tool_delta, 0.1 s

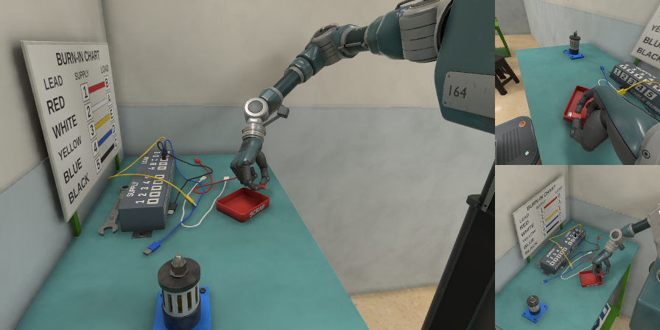R 47 337 642, 36 88 -31, -64 -1 -77, 1, tips 17 34 107, 20 57 109, 7 45 63, -10 43 56, -22 42 51. Base. Camera 1194, 2 39 92, 100 -4 0

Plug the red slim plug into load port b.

R504500493500500500499t501509496i500492496m500500500r500500500l501500500 B500500500
